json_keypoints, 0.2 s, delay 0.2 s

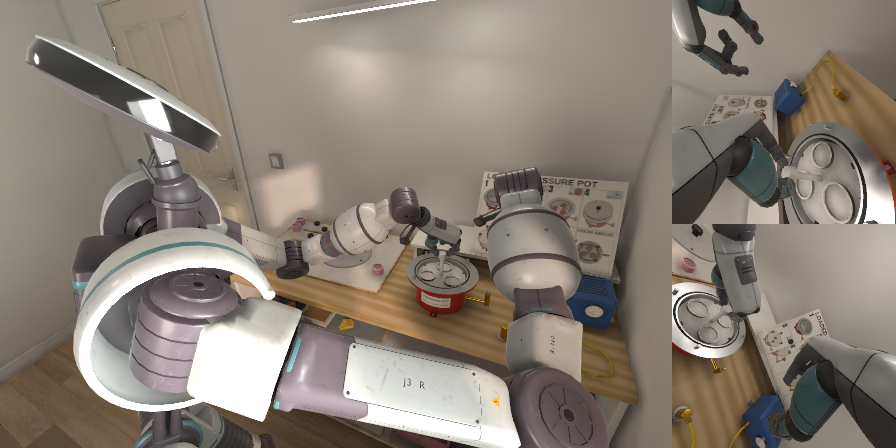R 847 -154 1136, 38 -27 -89, 58 81 0, 35, tips 21 20 153, 22 96 154, 8 54 93. L 785 64 1018, 32 31 -90, -74 67 -3, 8, tips 22 -37 153, 24 -76 155, 9 -56 79. Base. Camera 76 -598 1640, 39 79 -46, 87 -49 -10
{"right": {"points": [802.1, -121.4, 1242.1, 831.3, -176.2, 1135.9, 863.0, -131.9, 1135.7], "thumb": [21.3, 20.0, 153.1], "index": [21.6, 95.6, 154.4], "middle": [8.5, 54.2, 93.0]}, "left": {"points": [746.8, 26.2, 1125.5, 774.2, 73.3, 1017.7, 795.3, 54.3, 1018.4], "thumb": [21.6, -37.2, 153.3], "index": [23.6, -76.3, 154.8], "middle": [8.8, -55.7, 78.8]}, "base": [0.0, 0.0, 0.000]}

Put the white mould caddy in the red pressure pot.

{"right": {"points": [802.0, -121.4, 1242.4, 831.3, -176.0, 1136.2, 862.7, -132.1, 1136.0], "thumb": [21.6, 20.6, 153.1], "index": [21.4, 95.3, 154.4], "middle": [8.4, 53.6, 93.1]}, "left": {"points": [746.3, 26.1, 1083.4, 777.1, 70.4, 975.8, 791.9, 57.0, 976.3], "thumb": [25.6, -58.2, 146.3], "index": [26.7, -57.7, 148.5], "middle": [8.8, -55.9, 78.9]}, "base": [0.0, -0.1, 0.000]}
